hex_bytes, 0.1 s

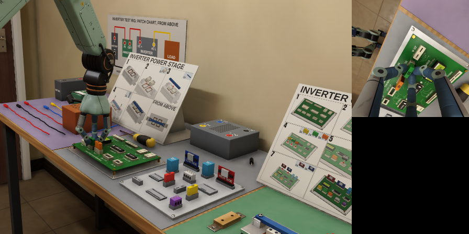R -240 404 1101, -8 100 -2, 74 7 67, 11, tips 0 -15 145, 7 10 143, -8 9 145. Base. Camera 451, 1 28 96, 100 -5 0

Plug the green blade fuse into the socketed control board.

8037FC7C08017FF7F2EC6800800800800800800800800800800800800
